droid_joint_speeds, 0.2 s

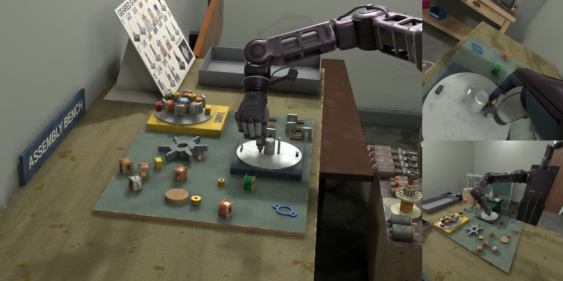R joints 77 66 -94 82 128 -71 -75, 434 -280 56, -19 4 -98, 13 99 2, 2, tips 13 29 104, 13 50 106, 6 38 55, -9 36 48, -18 35 44. Torso joints 678. Base. Camera 245 1136 734, 19 -88 -43, -97 -22 3

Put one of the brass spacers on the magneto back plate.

[-0.05, -0.02, 0.00, -0.03, 0.00, 0.04, -0.04, 1.00, 0.000, 0.000, 0.000, 0.000, 0.000, 0.000, 0.000, 0.000, 0.000, 0.000, 0.000, 0.000, 0.000, 0.000, 0.000, 0.000, 0.000, 0.000, 0.00]
